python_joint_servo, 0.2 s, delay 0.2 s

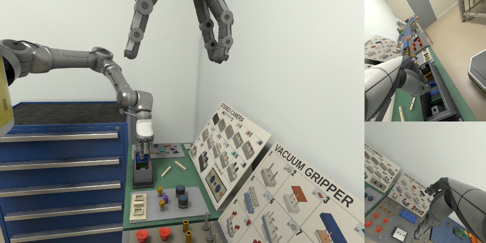R joints 82 85 -41 98 -93 92 -146, 569 -335 499, 0 0 -100, 100 0 0, 104, tips 9 -10 133, 25 112 135, 7 113 135, -11 113 131. L joints 67 68 -86 121 91 -34 -25, 528 170 70, 1 0 -100, -9 100 0, 0, tips 17 -42 135, 18 -55 135, 7 -48 70, -11 -45 63. Torso joints 790. Base. Camera 516 -672 509, 19 93 -32, 98 -19 4
right.servo_j([1.433, 1.478, -0.710, 1.714, -1.617, 1.606, -2.548])
right.gripper.move(0.104)
right.move_thumb(0.009, -0.010, 0.133)
right.move_index(0.025, 0.112, 0.135)
right.move_middle(0.007, 0.113, 0.135)
right.move_ring(-0.011, 0.113, 0.131)
left.servo_j([1.166, 1.178, -1.508, 2.113, 1.593, -0.592, -0.442])
left.gripper.move(0.000)
left.move_thumb(0.017, -0.042, 0.135)
left.move_index(0.018, -0.055, 0.135)
left.move_middle(0.007, -0.048, 0.070)
left.move_ring(-0.011, -0.045, 0.063)
torso.move(0.790)
base.move(0.000, 0.000, 0.000)

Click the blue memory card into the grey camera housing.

right.servo_j([1.433, 1.475, -0.712, 1.711, -1.619, 1.606, -2.549])
left.servo_j([1.155, 1.172, -1.511, 2.104, 1.586, -0.586, -0.449])
left.move_thumb(0.019, -0.051, 0.132)
left.move_index(0.018, -0.051, 0.134)
